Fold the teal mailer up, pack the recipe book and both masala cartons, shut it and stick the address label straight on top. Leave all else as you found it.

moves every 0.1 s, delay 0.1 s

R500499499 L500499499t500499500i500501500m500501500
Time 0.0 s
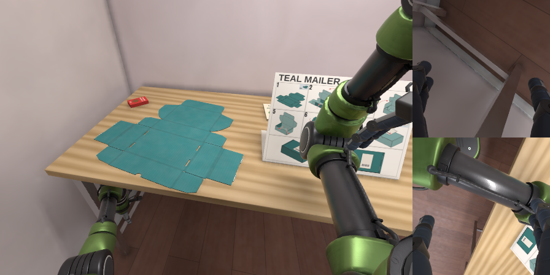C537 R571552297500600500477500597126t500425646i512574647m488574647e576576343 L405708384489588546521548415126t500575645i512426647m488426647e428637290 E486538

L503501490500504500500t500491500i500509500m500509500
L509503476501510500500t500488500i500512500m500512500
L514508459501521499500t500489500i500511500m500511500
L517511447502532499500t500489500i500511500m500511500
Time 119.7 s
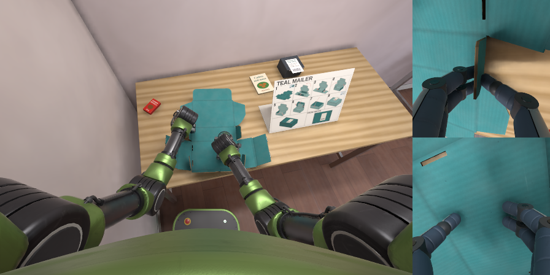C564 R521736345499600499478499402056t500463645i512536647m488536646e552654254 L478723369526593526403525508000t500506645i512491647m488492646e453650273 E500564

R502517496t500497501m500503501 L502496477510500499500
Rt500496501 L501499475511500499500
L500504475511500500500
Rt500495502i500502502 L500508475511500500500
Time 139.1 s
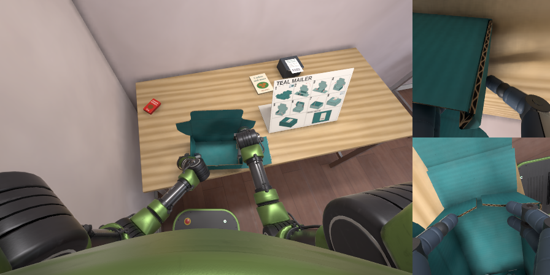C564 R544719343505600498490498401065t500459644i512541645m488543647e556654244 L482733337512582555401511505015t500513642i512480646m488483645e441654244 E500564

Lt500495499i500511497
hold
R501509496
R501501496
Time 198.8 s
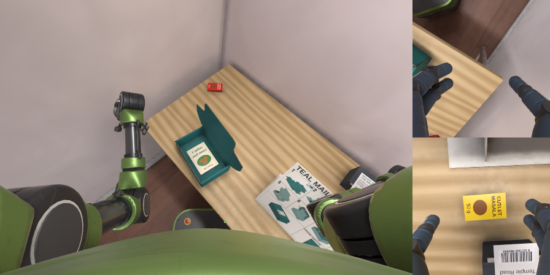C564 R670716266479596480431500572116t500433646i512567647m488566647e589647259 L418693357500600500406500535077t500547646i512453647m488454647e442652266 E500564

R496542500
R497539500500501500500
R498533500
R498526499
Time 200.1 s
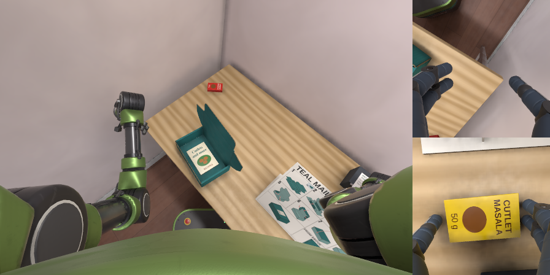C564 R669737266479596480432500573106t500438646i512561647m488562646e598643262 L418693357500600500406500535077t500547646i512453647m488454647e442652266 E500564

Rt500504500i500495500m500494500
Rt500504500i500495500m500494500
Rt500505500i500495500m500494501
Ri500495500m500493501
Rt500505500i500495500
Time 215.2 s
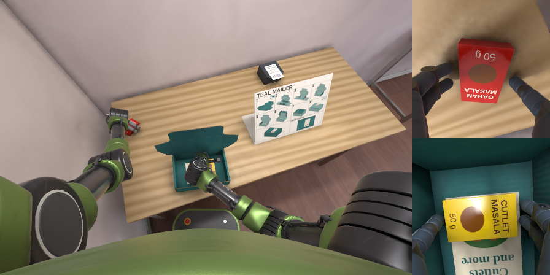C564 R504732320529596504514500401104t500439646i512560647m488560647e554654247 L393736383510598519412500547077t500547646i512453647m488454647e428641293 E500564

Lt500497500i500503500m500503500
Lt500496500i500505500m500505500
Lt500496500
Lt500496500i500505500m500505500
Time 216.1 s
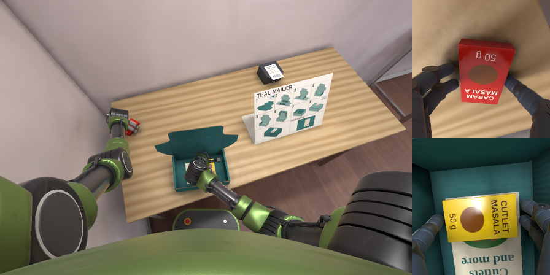C564 R504732320529596504514500401104t500439646i512560647m488560647e554654247 L393737383511598518412501547064t500540646i512456646m488462647e428640293 E500564

Lt500495500m500505500
Lt500498499i500503500m500502499
Lt500495499i500506500m500504499
Lt500492498i500508500m500507499
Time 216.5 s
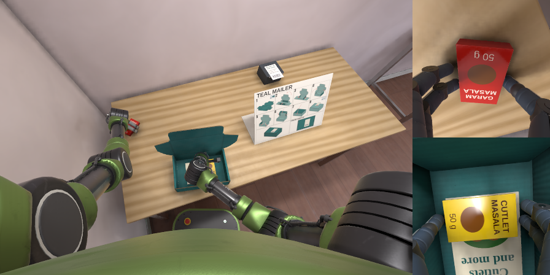C564 R504732320529596504514500401104t500439646i512560647m488560647e554654247 L393737383511598518412501547059t500536646i512455646m488464647e428640293 E500564

Li500508500m500508499
Lt500491499i500507500m500510499
L500494499m500512498
L500488499t500492499m500513498
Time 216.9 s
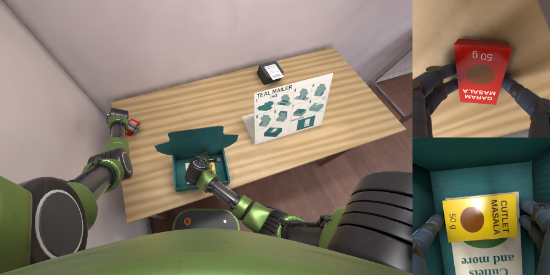C564 R504732320529596504514500401104t500439646i512560647m488560647e554654247 L393737383511598518412501547054t500534645i512461646m488464647e428640293 E500564

L500476499t500492499i500502500
L501468499
L501471499
hold
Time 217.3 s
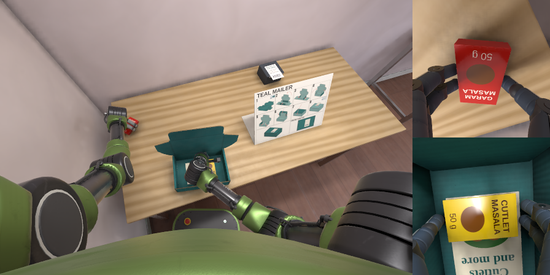C564 R504732320529596504514500401104t500439646i512560647m488560647e554654247 L393731383510598519412500547053t500534645i512463646m488464647e430643289 E500564

hold
hold
hold
hold
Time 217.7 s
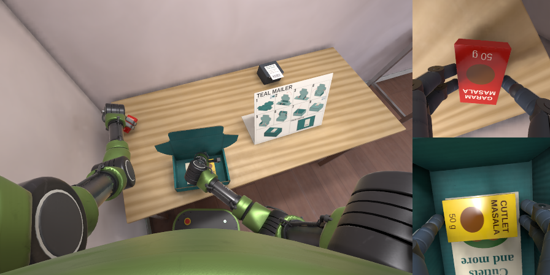C564 R504732320529596504514500401104t500439646i512560647m488560647e554654247 L392727383510598519412500547053t500534645i512463646m488464647e430644287 E500564

R501483499 L508487490499501501500
R502465499t500504500i500496500m500496500 L515477480499502501500
R505446498501502503500t500512500i500488500m500488500 L524472464498503502500
R512438496502504507500m500488500 L529475452497504503500
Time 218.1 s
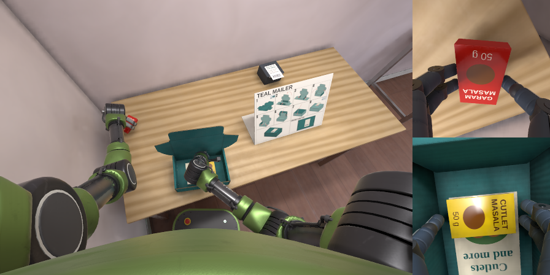C564 R504728320529596504514500401103t500440646i512560647m488559647e556654246 L395724380510598518412500548053t500534645i512463646m488464647e432646283 E500564

R528439495505510515500t500511500i500488500m500488500 L532482442496505504500
R544445494507515523500t500511500i500488500m500488500 L532488438496506504500
R555448496507517527500t500512500i500488500m500488500 L531493436496506504500
R557448500505516527500t500512500i500488500m500488500 L530496436496505504500
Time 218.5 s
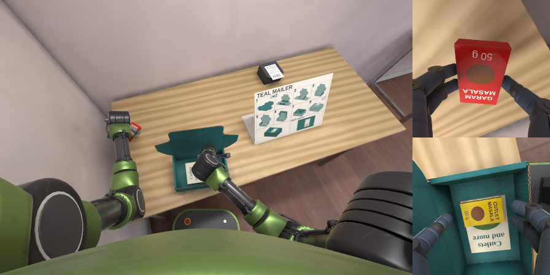C564 R511708319515599506505506400075t500453646i512546647m488545647e565653237 L404717364507599514415498552053t500534645i512463646m488464647e440653264 E500564

R554447506502514524500t500512500i500488500m500488500 L529497435496504503500
R550447514499511520500t500512500i500488500m500488500 L527497435497503503500
R544448526497507517500t500503500i500498500m500498500 L527496436497502502500
R538451537496505514500t500506498i500495499m500495499 L528495437498502502500
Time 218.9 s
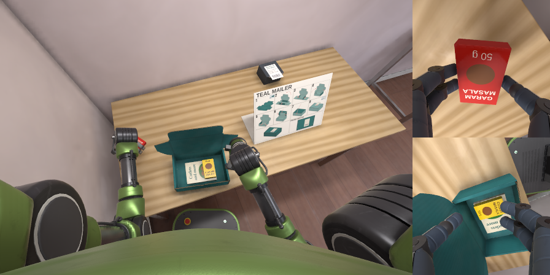C564 R528691321487599509485507401047t500467646i512532647m488531647e566650221 L413716342503599510418497557053t500534645i512463646m488464647e445654243 E500564

R527459550496503511500t500501500i500499500m500499500 L532493439498503501500
R517468560497502509500t500505499i500496499m500496499 L536491441498505500500
R506479567498501507500t500502500i500497500m500498500 L543489447499508499500
R498487569499501506500i500498500 L549487454500512498500
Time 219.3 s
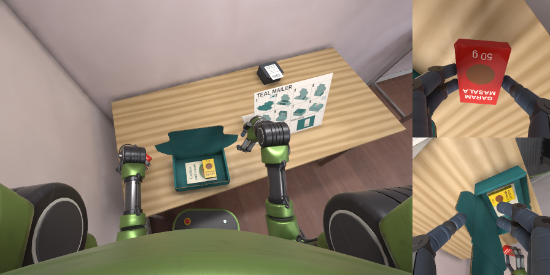C564 R538677336473596506480500402040t500471645i512529646m488528646e556654235 L424714322501600508420496560053t500534645i512463646m488464647e448651222 E500564

R493493562t500504499i500496499m500496499 L556487467501517497500
R492496551500501503500t500501500i500499500m500499500 L562486479501521495500
R493498532t500504500i500497500m500497500 L565487492501525494500
Rt500498501i500501501m500501501 L567488502501528493500
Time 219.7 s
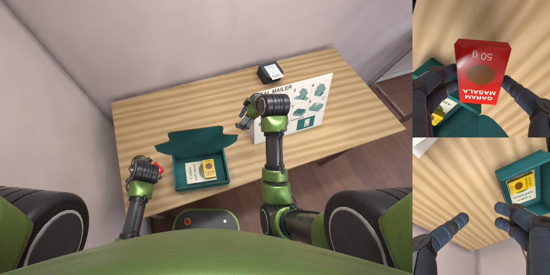C564 R537673357467594504480497402033t500475644i512525646m488525646e555654258 L441710309504600508431497572053t500534645i512463646m488464647e439645207 E500564

L568491511501530493500
L569494517502530493500
L567502521502530494500
L562512522502529494500
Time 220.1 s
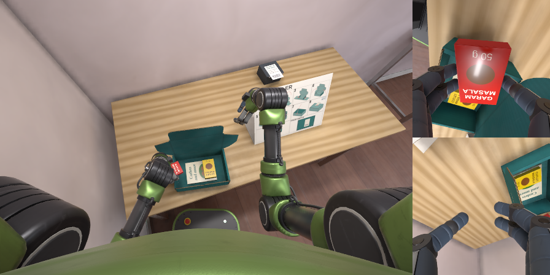C564 R536673361467594505479498402035t500473645i512526647m488526647e555653262 L464707311513599506458500591053t500534645i512463646m488464647e430647212 E500564

L546531517501522495500
L528548511501513496500
L513556505501506498500
L505553502
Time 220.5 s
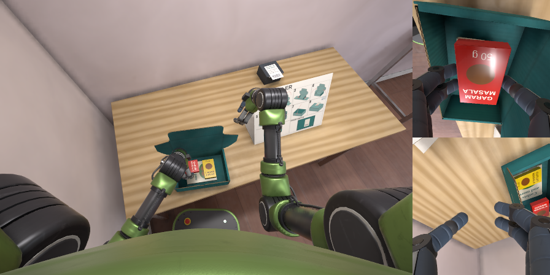C564 R536673361467594505479498402035t500473645i512526647m488526647e554653261 L480715316519598503484501599053t500534645i512463646m488464647e431650222 E500564

L501542501
L500530500
L500517500
hold
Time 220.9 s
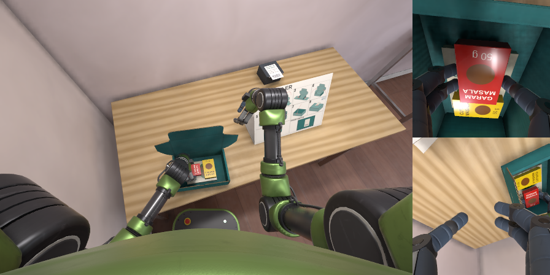C564 R536673361467594505479498402035t500473645i512526647m488526647e555653261 L482731317520598503486500599053t500534645i512463646m488464647e433651226 E500564

hold
L500500499
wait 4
L500500499
R499500499
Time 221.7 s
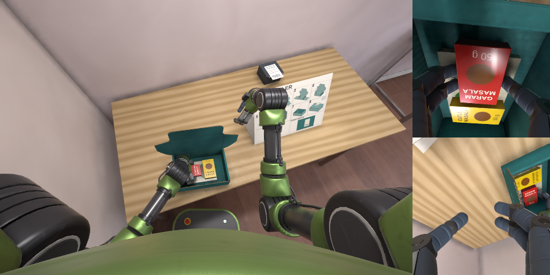C564 R536673361467594505479498402035t500473645i512526647m488526647e554653261 L482733317520598503486500599053t500534645i512463646m488464647e433651226 E500564

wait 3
R500499499 Lt500494499i500501500m500510499
Lt500498500m500503500
Lt500501500i500499500m500499500
Lt500502500i500498500m500498500
Lt500503500i500496500m500497500
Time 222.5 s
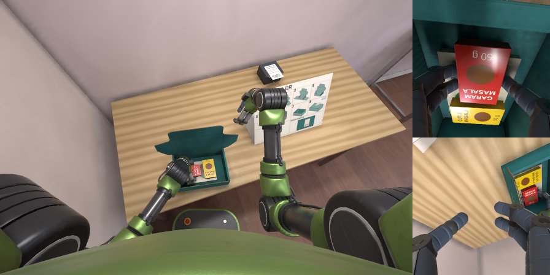C564 R536673361467594505479498402035t500473645i512526647m488526647e554653261 L482733317520598503486500599055t500535646i512462646m488463647e433651226 E500564

Lt500504500i500495500m500496500
Lt500507500i500496500m500496500
Li500499500
Lt500504500m500499500
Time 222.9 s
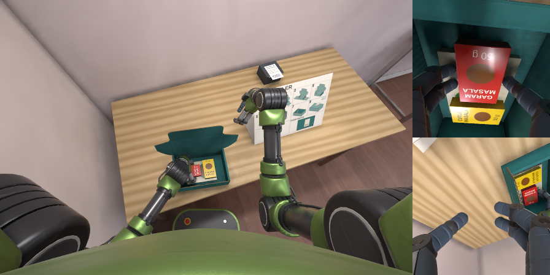C564 R536673361467594505479498402035t500473645i512526647m488526647e554653261 L482733317520598503486500599063t500539646i512458646m488460647e433651226 E500564

Lt500501500
hold
hold
L499481499
L499462499t500496500i500504500m500504500
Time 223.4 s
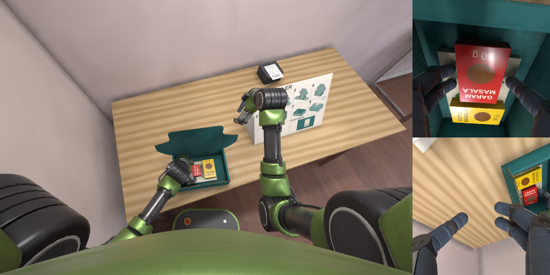C564 R536673361467594505479498402035t500473645i512526647m488526647e554653261 L482733317520598503486500599067t500543645i512458646m488459647e433651226 E500564

L495442497500499499500t500488500i500512500m500512500
L489433493500497498500t500488500i500512500
L476432488500495497500t500488500i500512500m500512500
L463434485500493496500t500497499i500502500m500502499
